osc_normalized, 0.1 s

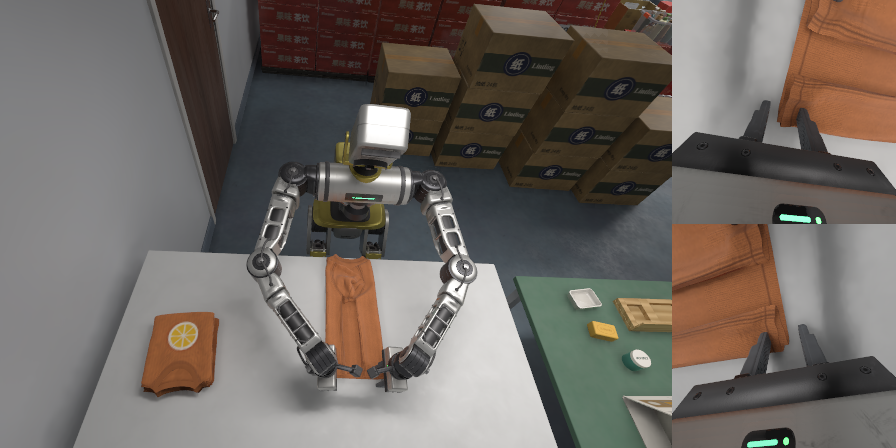R 561 -80 818, -6 22 -97, 100 0 -6, 40. L 563 63 817, -7 -23 -97, -100 0 7, 38. Base. Camera 838 -180 1892, -62 9 -78, 2 99 10

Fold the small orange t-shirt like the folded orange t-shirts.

[-0.004, -0.001, 0.000, 0.000, 0.000, 0.000, 0.32, -0.008, 0.002, -0.001, 0.000, 0.000, 0.000, 0.35, 0.000, 0.000, 0.000]
